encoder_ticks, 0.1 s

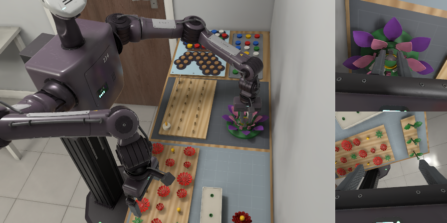R joints -22 135 28 112 -71 37 138, 441 -308 378, 0 0 -100, 0 -100 0, 110. L joints 74 38 -91 57 -72 -2 36, 582 300 82, 2 -6 -100, -95 -30 0, 21. Torso joints 796. Base. Camera 756 -654 1191, -35 59 -73, 91 40 -11
1794,3581,2370,3319,1243,2464,3620,110,2887,2479,1018,2696,1228,2023,2458,21,796,0,0,2048

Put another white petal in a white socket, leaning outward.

1794,3581,2370,3319,1243,2464,3620,110,2880,2475,1016,2688,1237,2023,2454,18,796,0,0,2048
